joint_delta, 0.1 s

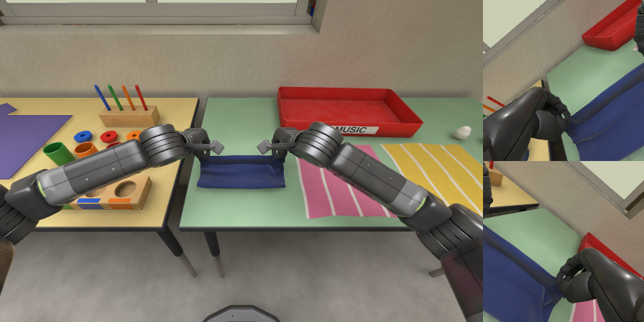R joints 63 35 -56 111 29 -78 55, 565 -109 78, 19 8 -98, 97 11 20, 0, tips 17 45 122, 21 57 125, 4 55 124, -12 51 122, -28 53 109. L joints 74 41 -71 112 33 -73 65, 563 114 77, 19 -9 -98, -98 9 -20, 0, tips 17 -46 122, 22 -59 126, 4 -54 124, -12 -52 121, -28 -53 109. Torso joints 206. Base. Head 0 40. Camera 142 0 512, 68 0 -74, 0 -100 0

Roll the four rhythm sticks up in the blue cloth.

R502501505508506493503501t502518491i499485494m501494497r500500500l500500500 L503501503511500491503500t501481491i498515494m500504498r500500500l500500500
